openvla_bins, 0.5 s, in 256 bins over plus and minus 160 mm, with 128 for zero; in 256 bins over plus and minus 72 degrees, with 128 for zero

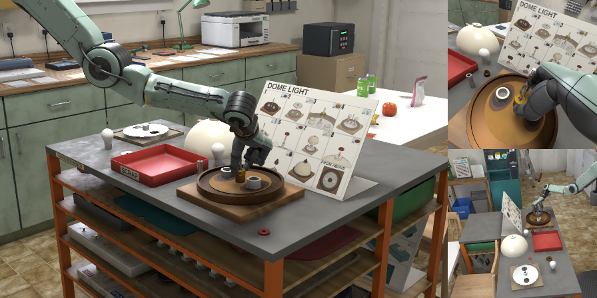R 49 53 1484, -25 82 51, 66 -25 71, 17, tips 19 31 148, 20 80 150, 8 54 76, -13 50 68. Base. Camera 606, -1 -95 -31

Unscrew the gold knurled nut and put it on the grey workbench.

128 128 128 128 128 128 51 128 128 128 128 128 128 127 128 134 128 127 134 128 128 128
